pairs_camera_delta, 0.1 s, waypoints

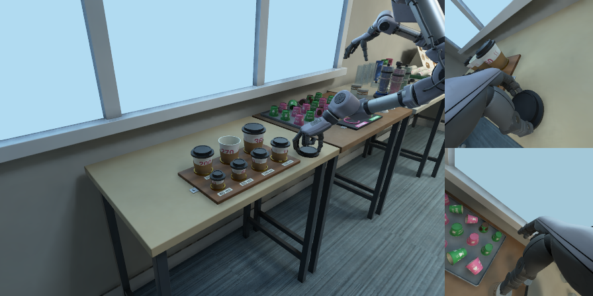R 741 -502 1571, 0 90 43, -64 -33 69, 96, tips 15 -12 123, 26 105 124, 5 106 125, -16 106 122, -40 102 103. L 340 1 1128, 0 90 43, 100 4 -8, 65, tips 15 -4 124, 24 -83 126, 5 -87 126, -11 -40 66, -27 -38 59. Base. Camera 514, 0 -90 -44

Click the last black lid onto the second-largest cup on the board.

R: position x=+0 y=+1 z=+0 rotation rx=+0.2 ry=-0.2 rz=+0.0 | L: position x=+0 y=+0 z=+0 rotation rx=+0.0 ry=+0.0 rz=-0.1 grip=-15 thumb thumb_x=+1 thumb_y=-10 thumb_z=+0 index index_x=+0 index_y=+2 index_z=+0 middle middle_x=+0 middle_y=+3 middle_z=-1 ring ring_x=+0 ring_y=+0 ring_z=-3 little little_x=+0 little_y=+0 little_z=-3 | base forward=+0 left=-1 turn_left=+0.0
